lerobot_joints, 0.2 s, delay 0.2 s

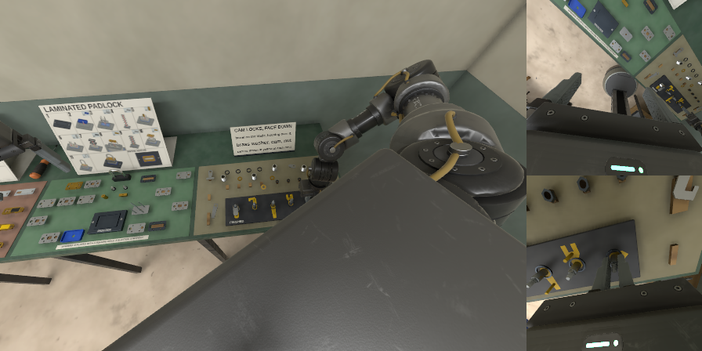R joints 67 64 -122 123 -47 -35 -13, 269 -390 38, 0 0 -100, -49 -87 0, 14. L joints 124 25 -121 96 -72 29 158, 549 228 406, 0 0 -100, 0 -100 0, 110. Torso joints 916. Head -36 58. Camera 106 -41 744, 43 -31 -85, -58 -81 0
{"right_j1.pos": 67.0, "right_j2.pos": 63.9, "right_j3.pos": -122.0, "right_j4.pos": 123.1, "right_j5.pos": -46.5, "right_j6.pos": -35.2, "right_j7.pos": -12.9, "right_grip.pos": 12, "left_j1.pos": 123.8, "left_j2.pos": 24.7, "left_j3.pos": -120.8, "left_j4.pos": 96.1, "left_j5.pos": -71.6, "left_j6.pos": 28.7, "left_j7.pos": 157.7, "left_grip.pos": 100, "t1.pos": 915.7, "pan.pos": -35.7, "tilt.pos": 57.7}

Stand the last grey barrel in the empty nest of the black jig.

{"right_j1.pos": 66.3, "right_j2.pos": 63.7, "right_j3.pos": -121.9, "right_j4.pos": 122.4, "right_j5.pos": -45.7, "right_j6.pos": -35.2, "right_j7.pos": -13.6, "right_grip.pos": 0, "left_j1.pos": 123.8, "left_j2.pos": 24.6, "left_j3.pos": -120.8, "left_j4.pos": 96.0, "left_j5.pos": -71.6, "left_j6.pos": 28.7, "left_j7.pos": 157.6, "left_grip.pos": 100, "t1.pos": 915.7, "pan.pos": -35.6, "tilt.pos": 57.7}
